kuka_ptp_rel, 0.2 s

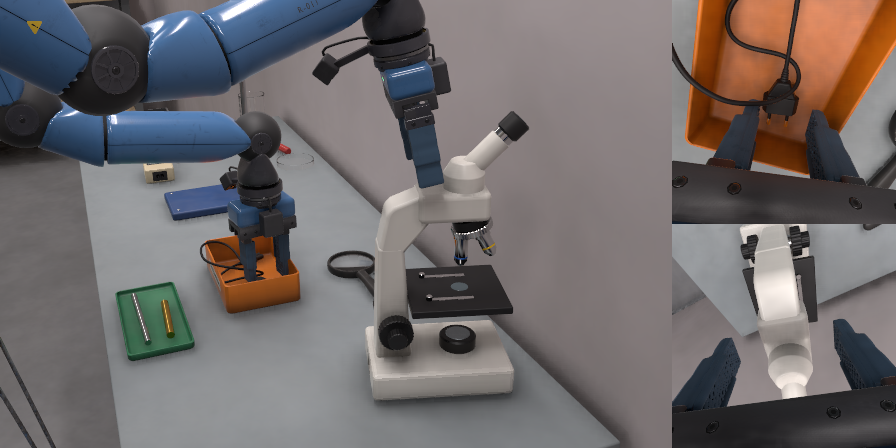R joints -27 45 61 -6 -96 28, 657 56 1102, 20 -1 -98, 3 100 0, 88. L joints 13 6 77 0 -83 -80, 455 303 843, 0 -1 -100, 92 40 0, 44. Torso joints 835. Base. Camera 488 -797 1411, 7 91 -41, 100 -9 -3

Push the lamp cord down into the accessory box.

R: PTP_REL {A1 0.00, A2 -0.02, A3 0.05, A4 0.00, A5 -0.03, A6 0.00}
L: PTP_REL {A1 -0.03, A2 -2.63, A3 9.73, A4 0.00, A5 -7.02, A6 2.06}
L: GRIP(70.4)
